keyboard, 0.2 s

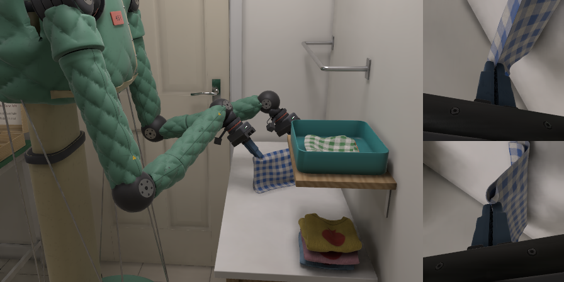R 156 561 1382, 63 74 -25, -39 58 72, 2. L 337 561 1481, 61 75 -25, -40 57 72, 2. Base. Camera 1477, -1 34 94, 100 2 0

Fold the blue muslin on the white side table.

R> a8 f16 w15 k1 l1 x1 L> a8 f17 w15 k1 l1 x1
